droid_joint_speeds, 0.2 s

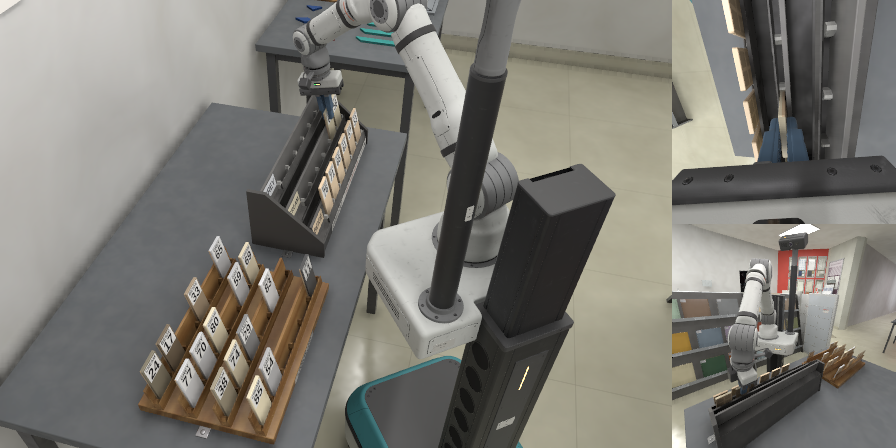R joints -14 42 87 -9 60 56, 622 111 159, -12 -17 -98, 59 78 -21, 6. Torso joints 591. Base. Camera -706 648 1113, 66 -28 -69, -38 -92 1

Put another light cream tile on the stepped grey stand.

[-0.01, -0.01, -0.01, 0.00, 0.02, 0.00, 0.80, 0.000, 0.000, 0.000, 0.00]
